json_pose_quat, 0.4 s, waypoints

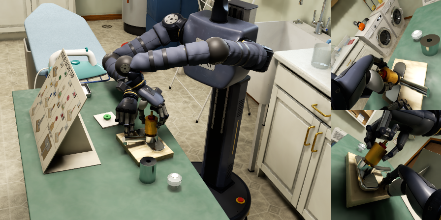R 604 49 35, 42 32 -85, 67 53 53, 0, tips 16 48 121, 24 52 126, 6 51 125, -10 41 63, -21 40 57. L 572 130 106, 0 1 -100, 48 -88 -1, 39, tips 14 -19 124, 23 -73 125, 6 -73 125, -10 -43 56, -22 -41 51. Camera 1540 1027 919, -66 -57 -50, -68 73 6
{"right": {"position": [0.604, 0.049, 0.035], "rotation": [0.123, 0.421, 0.865, 0.244], "gripper": 0.000, "thumb": [0.016, 0.048, 0.121], "index": [0.024, 0.052, 0.126], "middle": [0.006, 0.051, 0.125], "ring": [-0.010, 0.041, 0.063], "little": [-0.021, 0.040, 0.057]}, "left": {"position": [0.572, 0.130, 0.106], "rotation": [0.003, -0.969, -0.248, -0.001], "gripper": 0.039, "thumb": [0.014, -0.019, 0.124], "index": [0.023, -0.073, 0.125], "middle": [0.006, -0.073, 0.125], "ring": [-0.010, -0.043, 0.056], "little": [-0.022, -0.041, 0.051]}}

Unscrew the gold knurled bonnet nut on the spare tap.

{"right": {"position": [0.606, 0.048, 0.018], "rotation": [0.115, 0.425, 0.867, 0.232], "thumb": [0.016, 0.047, 0.122], "index": [0.022, 0.046, 0.124], "middle": [0.006, 0.044, 0.123], "ring": [-0.010, 0.041, 0.062]}, "left": {"position": [0.576, 0.132, 0.104], "rotation": [0.000, -1.000, -0.015, 0.002], "gripper": 0.048, "thumb": [0.014, -0.014, 0.125], "index": [0.023, -0.077, 0.125], "middle": [0.006, -0.077, 0.125], "ring": [-0.010, -0.042, 0.056], "little": [-0.021, -0.041, 0.051]}}
